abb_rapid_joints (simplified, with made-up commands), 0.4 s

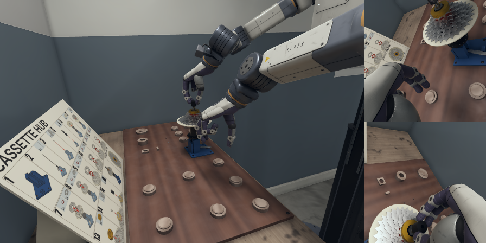R joints 59 8 -84 88 23 -103 107, 539 14 1043, 1 -1 -100, 85 -53 1, 14, tips 15 31 124, 24 60 125, 7 60 125, -10 42 60, -21 40 54. L joints 44 55 -84 112 22 -45 54, 462 178 963, 0 0 -100, -91 42 0, 61, tips 15 -8 124, 24 -85 125, 6 -85 125, -10 -40 66, -21 -39 60. Torso joints 922. Base. Camera 488 693 1210, 13 -93 -34, -99 -13 -5
T_ROB_R: MoveAbsJ [58.6,7.9,-84.2,88.2,23.0,-102.5,106.7], v10, fine, tool0;
T_ROB_R: g_MoveTo 14.0;
T_ROB_R: Set_thumb [15.0,31.1,124.5];
T_ROB_R: Set_index [23.7,60.3,125.2];
T_ROB_R: Set_middle [6.6,59.8,124.9];
T_ROB_R: Set_ring [-10.0,41.7,59.5];
T_ROB_R: Set_little [-21.3,40.2,54.0];
T_ROB_L: MoveAbsJ [44.1,54.8,-83.9,111.9,21.9,-45.0,53.9], v10, fine, tool0;
T_ROB_L: g_MoveTo 61.3;
T_ROB_L: Set_thumb [15.1,-8.5,124.4];
T_ROB_L: Set_index [23.5,-84.6,125.4];
T_ROB_L: Set_middle [6.1,-85.1,125.3];
T_ROB_L: Set_ring [-9.8,-40.5,65.7];
T_ROB_L: Set_little [-21.1,-39.4,59.8];
Set_torso [922.2];
Set_base [0.0,0.0,0.0];

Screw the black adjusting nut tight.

T_ROB_R: MoveAbsJ [58.6,8.1,-84.3,88.4,23.0,-102.2,106.4], v10, fine, tool0;
T_ROB_R: g_MoveTo 22.9;
T_ROB_R: Set_thumb [15.0,27.1,124.5];
T_ROB_R: Set_index [23.7,65.3,125.2];
T_ROB_R: Set_middle [6.6,66.3,124.7];
T_ROB_R: Set_ring [-10.0,40.7,61.5];
T_ROB_R: Set_little [-21.3,40.2,56.0];
T_ROB_L: g_MoveTo 61.7;
T_ROB_L: Set_thumb [15.2,-7.9,124.4];
T_ROB_L: Set_index [23.5,-84.8,125.4];
T_ROB_L: Set_middle [6.0,-84.9,125.6];
T_ROB_L: Set_ring [-9.9,-40.5,65.0];
T_ROB_L: Set_little [-20.8,-39.5,60.0];
Set_base [0.0,-0.1,0.0];
